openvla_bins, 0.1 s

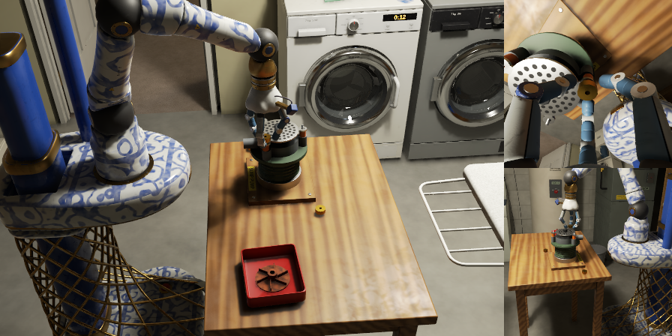R 34 -79 1413, 4 80 60, -96 20 -19, 34, tips 0 -25 147, 22 13 147, -22 12 146. Base. Camera 1784, -4 -79 -61

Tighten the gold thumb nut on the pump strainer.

129 128 128 128 126 126 61 128 128 128 128 128 128 128 128 128 128 128 128
